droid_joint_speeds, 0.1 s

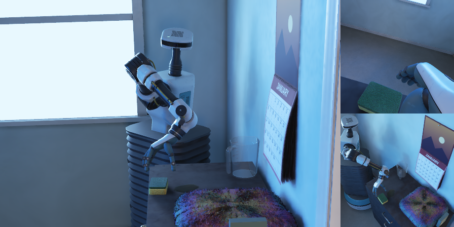R joints -26 139 90 -82 79 -14, 437 -517 946, 27 -33 -91, -77 -64 0, 89, tips 15 -5 124, 21 99 126, 4 99 125, -12 100 122, -28 99 105. Torso joints 225. Camera 1654 -1702 1605, -67 69 -25, 72 69 -3

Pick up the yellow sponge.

[-0.21, -0.05, -0.04, -0.07, -0.15, 0.10, 0.08, 0.000, 0.000, 0.000, 0.000, 0.000, 0.000, 0.000, 0.000, 0.000, 0.000, 0.000, 0.000, 0.000, 0.000, 0.000, 0.000]
